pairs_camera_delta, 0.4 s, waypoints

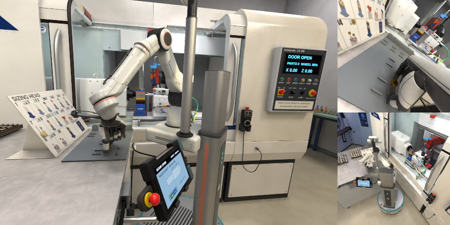R -288 178 785, -5 97 23, -14 -23 96, 10, tips 24 42 155, 25 85 156, 9 62 96, -14 57 86, -30 57 77. Base. Camera 1273, 4 -98 -20

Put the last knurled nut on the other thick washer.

position x=+1 y=-26 z=-5 grip=-10 thumb thumb_x=+1 thumb_y=+7 thumb_z=-2 index index_x=+1 index_y=-7 index_z=-3 middle middle_x=+0 middle_y=+0 middle_z=-5 ring ring_x=-1 ring_y=+1 ring_z=-5 little little_x=+0 little_y=+2 little_z=-4 | base forward=+0 left=+0 turn_left=+0.0
